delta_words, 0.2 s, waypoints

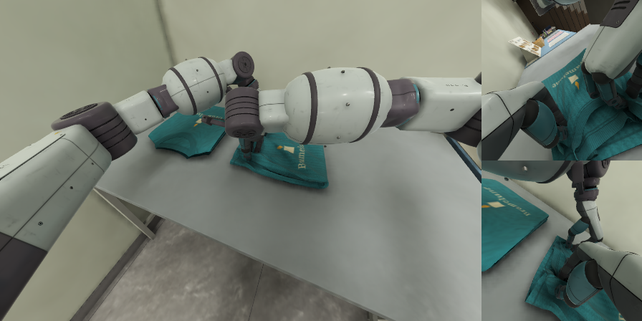R 36 397 417, 1 100 -1, 41 0 91, 5, tips 23 46 152, 30 70 154, 6 72 154. L 98 396 554, 0 100 1, -95 0 30, 0, tips 20 -42 153, 26 -61 154, 6 -61 153. Base. Head 2 46. Camera 1223, 0 72 70, 100 0 0

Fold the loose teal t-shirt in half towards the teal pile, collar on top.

R right 1 down 4 away 1 tipaway 0 close 5t501520493i499485494m500493497 L down 4 away 1 tipaway 0t504477492i502516493m501506497 B500500500
